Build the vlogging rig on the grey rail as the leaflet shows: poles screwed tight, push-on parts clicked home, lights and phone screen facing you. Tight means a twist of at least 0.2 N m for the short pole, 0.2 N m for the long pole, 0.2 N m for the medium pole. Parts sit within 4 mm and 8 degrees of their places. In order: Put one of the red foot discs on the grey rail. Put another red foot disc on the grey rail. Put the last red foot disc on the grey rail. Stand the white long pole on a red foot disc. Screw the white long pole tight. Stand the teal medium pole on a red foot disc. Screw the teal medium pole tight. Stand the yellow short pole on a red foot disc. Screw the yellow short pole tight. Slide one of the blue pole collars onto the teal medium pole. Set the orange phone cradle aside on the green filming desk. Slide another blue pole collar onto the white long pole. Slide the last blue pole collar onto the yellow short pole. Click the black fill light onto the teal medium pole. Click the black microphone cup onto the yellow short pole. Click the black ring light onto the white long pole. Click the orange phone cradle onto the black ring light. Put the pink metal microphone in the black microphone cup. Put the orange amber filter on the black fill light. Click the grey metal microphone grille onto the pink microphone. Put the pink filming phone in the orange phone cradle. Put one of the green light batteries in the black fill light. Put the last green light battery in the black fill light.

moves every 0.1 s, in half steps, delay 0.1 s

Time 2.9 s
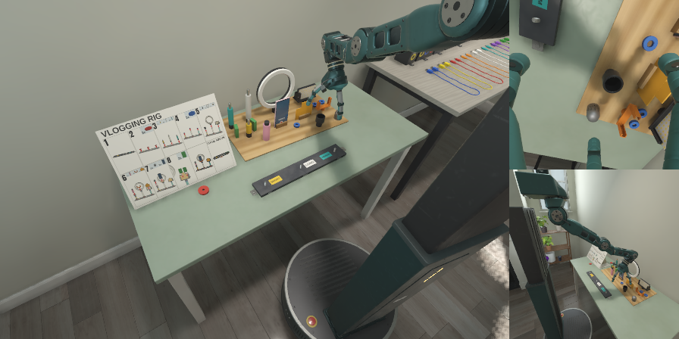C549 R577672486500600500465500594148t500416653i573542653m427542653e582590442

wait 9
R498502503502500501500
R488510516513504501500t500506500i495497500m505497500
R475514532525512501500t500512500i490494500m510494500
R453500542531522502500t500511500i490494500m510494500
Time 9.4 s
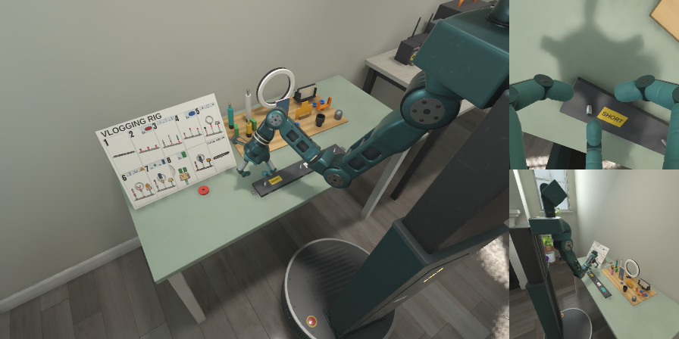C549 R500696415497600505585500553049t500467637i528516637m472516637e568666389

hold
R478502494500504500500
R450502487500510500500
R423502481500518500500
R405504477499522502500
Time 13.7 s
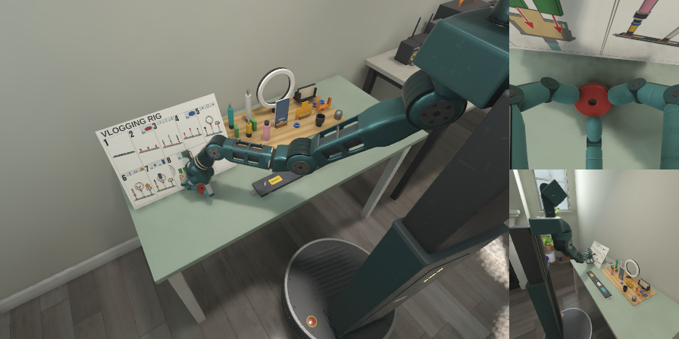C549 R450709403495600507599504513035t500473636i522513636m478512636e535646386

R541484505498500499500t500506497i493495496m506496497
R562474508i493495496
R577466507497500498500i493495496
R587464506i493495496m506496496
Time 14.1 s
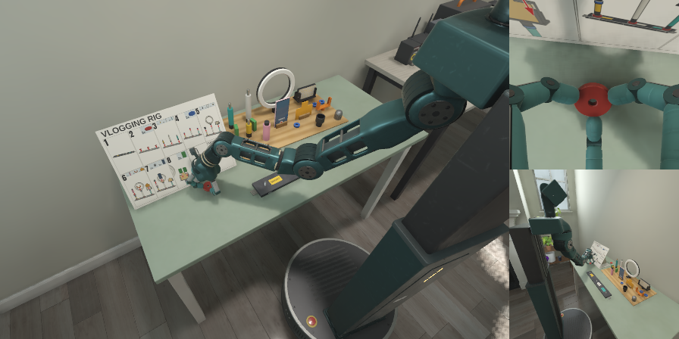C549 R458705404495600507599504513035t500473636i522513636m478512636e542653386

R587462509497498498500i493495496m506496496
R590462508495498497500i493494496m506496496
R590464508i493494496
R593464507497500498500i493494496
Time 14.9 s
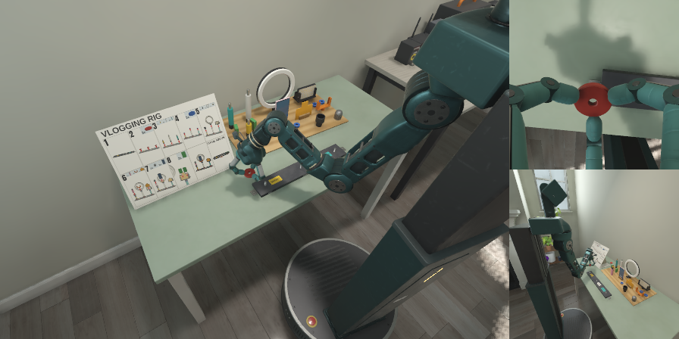C549 R500689407496600501599504513034t500473637i522513636m478512636e571668384

R555506504i493494496m506495497
R531520502t500506496i493494495m506495496
R511528502498500499500i493494495m506495496
R500518500i493494495m506495496
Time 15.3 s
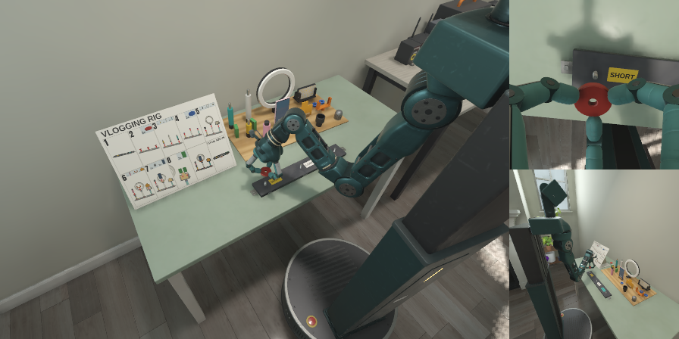C549 R510690407497600500599503513034t500473636i522513636m478512636e577670383

R500506500i493494495m506495496
Ri494494496m506495497
Ri494493496m506495497
R500504500i494493496m506495497
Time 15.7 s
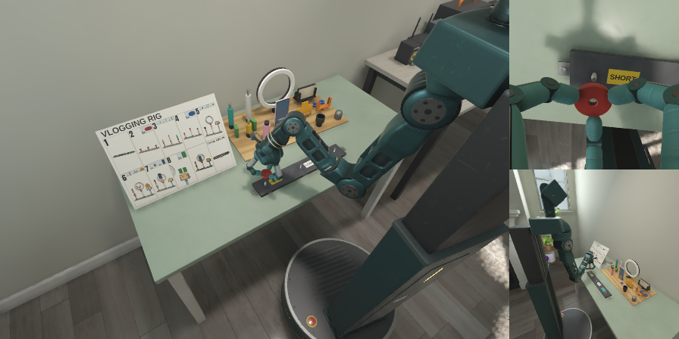C549 R510692408497600500599503513034t500473636i522513636m478512636e578670382

R499518502501500498500i494493496m506495496
R497534501i494493496m506495496
R497540501i494493496m506495496
R499538502503500499500i494493496m505495496
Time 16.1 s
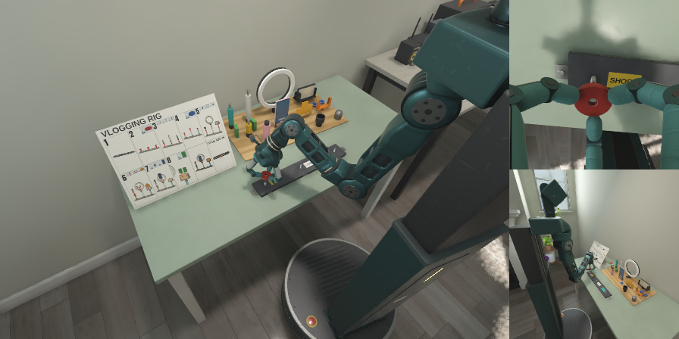C549 R510696408498600500599502513034t500473636i522513636m479512637e579670381

R500530500i494493496m505495496
R501520498i494493496m505495496
R500510500i494493495m505495496
R500508500i494493495m505495496
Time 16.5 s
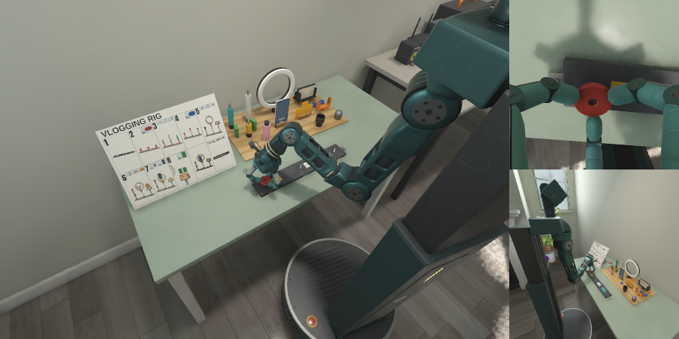C549 R510703408498600501599502513034t500473636i522513636m478512637e582671380

R500508500i494493496m505495497
R500506500i494493496m505495497
Ri494493496m505495497
Rt500507497i494493496m505495497
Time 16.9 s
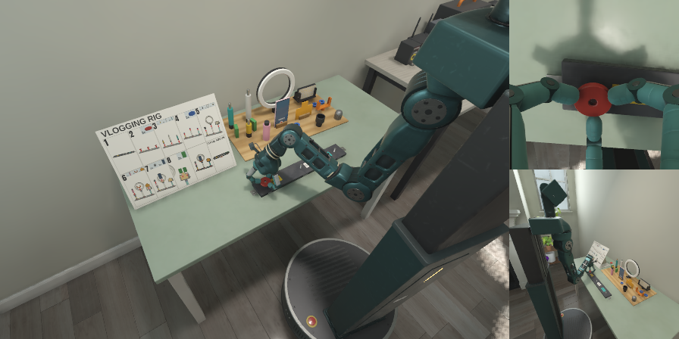C549 R510704408498600501599502513034t500473636i522513636m478512636e582671379

Ri494493496m505495497
Ri494493496m505495497
R500502500i494493495m505495496
R500510500i494493495m505495496
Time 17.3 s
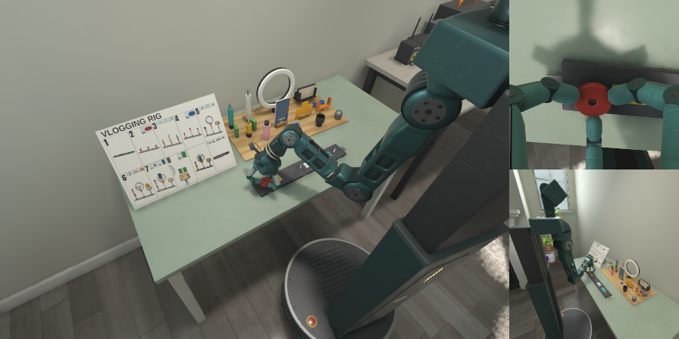C549 R510704408498600501599502513034t500473637i522513636m478512636e582671379

R500516500i494493495m505495496
R500516500i494493496m505495497
R500514500i494493496m505495497
Ri494493496m505495497
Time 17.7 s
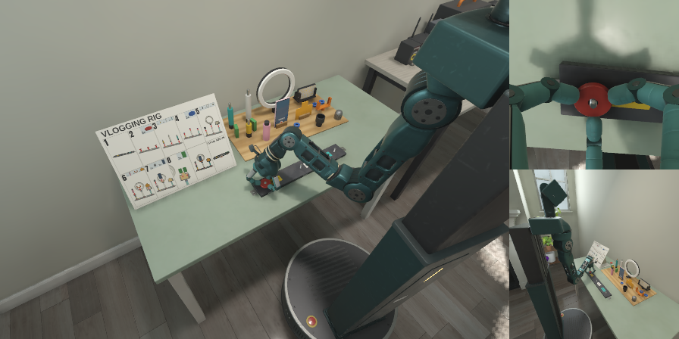C549 R510707408498600501599502513034t500473637i522513636m478512636e583671379

Ri494493496m505495497
Rt500507496i494493496m504495497
Ri494493496m504495497
Rt500505497i496494497m503496498
Rt500502499i498498499m501499499
Rt500499500i501500500m499500500
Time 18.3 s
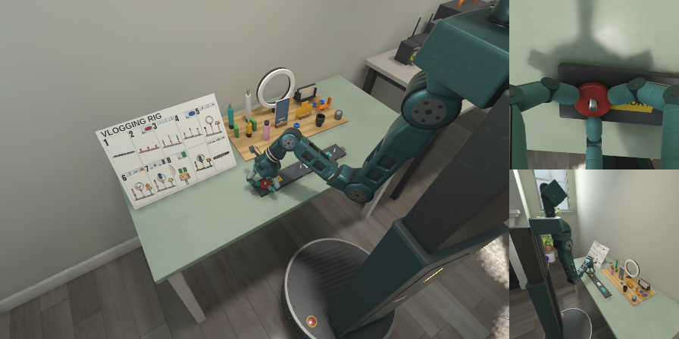C549 R510708408498600501599502513034t500473636i522513636m478512636e583671379

Rt500498500i501501500m499501500
Rt500497500i502501500m498501500
Rt500495500i505503500m495503500
Ri505503500m495503500
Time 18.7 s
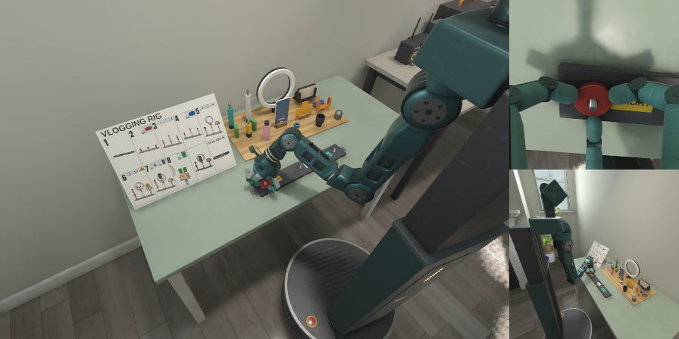C549 R510708408498600501599502513038t500471637i523513637m477513636e583671379

hold
hold
hold
R500480500
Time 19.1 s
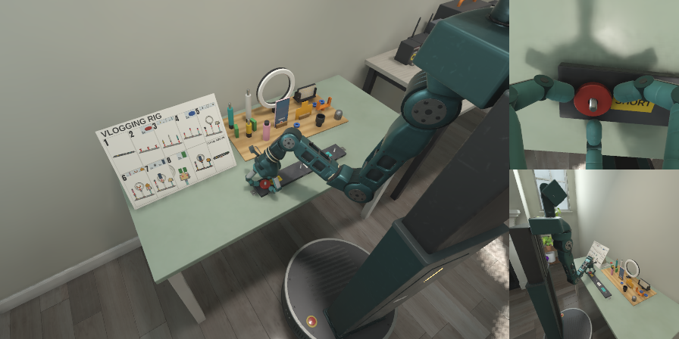C549 R510708408498600501599502513047t500468636i528516637m473516636e583671379

R502462501t500500501m499501501
R512454503500502500500
R526454503498506499500
R548452505498512499500
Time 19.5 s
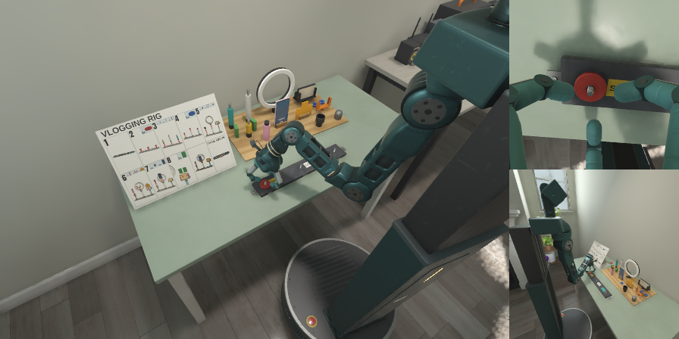C549 R512700408498600501599502512048t500468637i528516637m472516637e582671380

R568448507500514500500
R578448508500516500500
R578452508498518499500
R563462506499516497500
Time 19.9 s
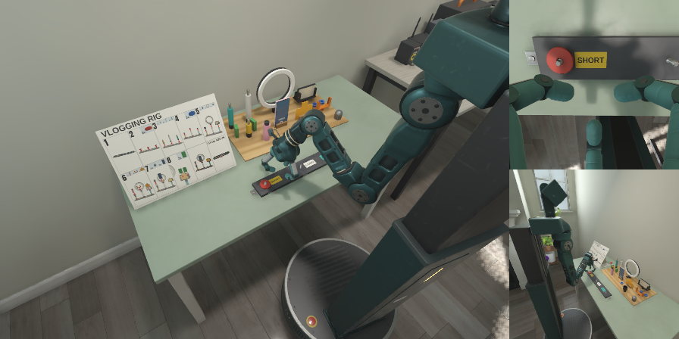C549 R527689410497600501600503500048t500468637i528516637m472516637e587672378

R546474504499510497500
R524488502499504497500
hold
R500500500
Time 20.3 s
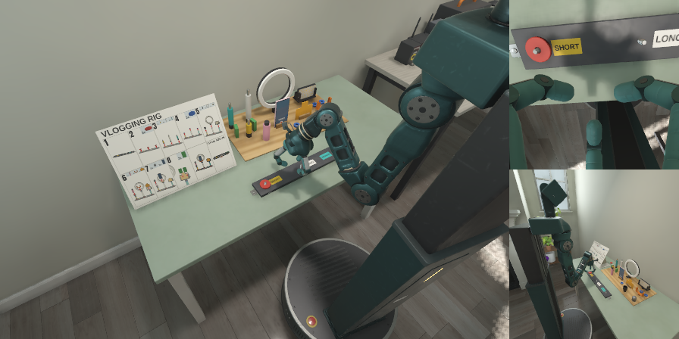C549 R535684410498600501600502494048t500468637i528516637m472516637e590672377

hold
B500500501
B500500507
B500500519
B500500533
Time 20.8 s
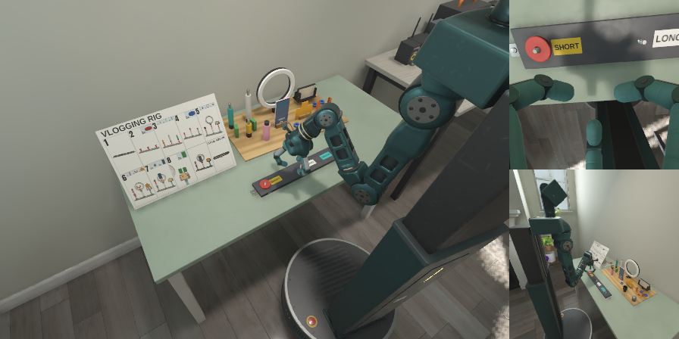C549 R535684410499600501600501495048t500468637i528516637m472516637e589672377

R498500499 B500500545
B500500556
B500500564
B500500570
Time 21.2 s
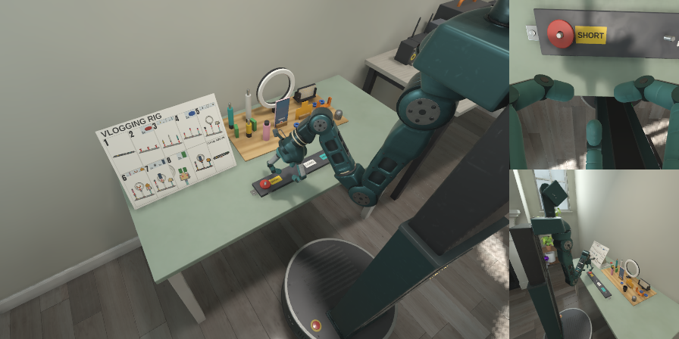C549 R528684401499600500600501508048t500468637i528516637m472516637e586672375

B500500573
R499500499 B500500574
B500500573
B500500569
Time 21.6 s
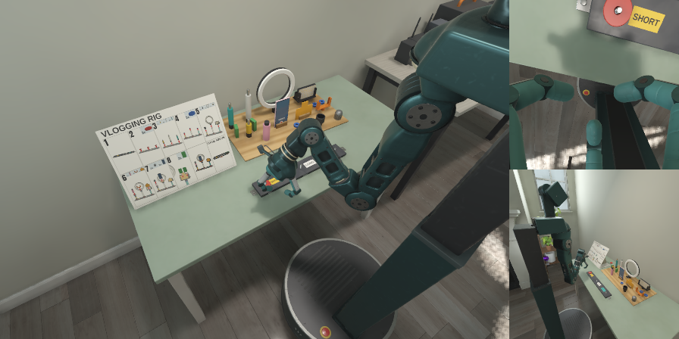C549 R519684383499600500596501529048t500468637i528516637m472516637e582672371

B500500563
B500500554
R501500502 B500500543
B500500530
